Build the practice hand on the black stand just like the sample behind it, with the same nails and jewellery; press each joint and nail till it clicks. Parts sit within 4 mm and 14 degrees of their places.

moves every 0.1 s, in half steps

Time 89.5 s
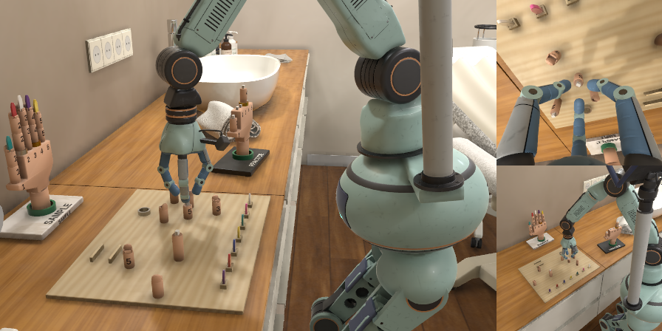C521 R468603481500600500418500443030t500477647i520511647m480511647e523477504

R501506502500498500500
R501512502500496500500
R500518500500496500500
R500526500500496500500
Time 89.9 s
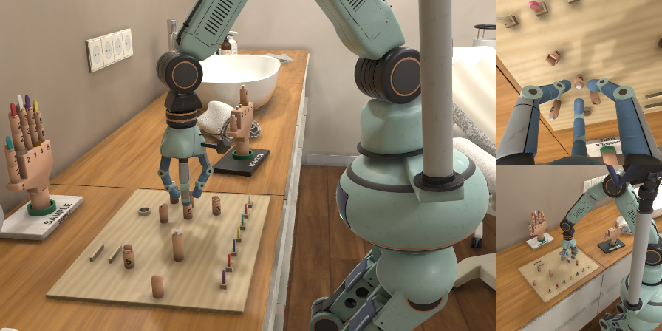C521 R468606481500600500419500441030t500477647i520511647m480511647e522478504

R500530500
R503526501
R500516500
R500508500
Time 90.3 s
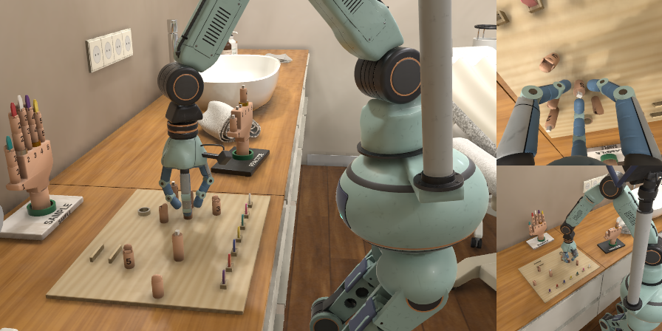C521 R469611481500600500420500441030t500477647i520511647m480511647e519480503

hold
hold
Rt500505500i495497500m504498500
hold
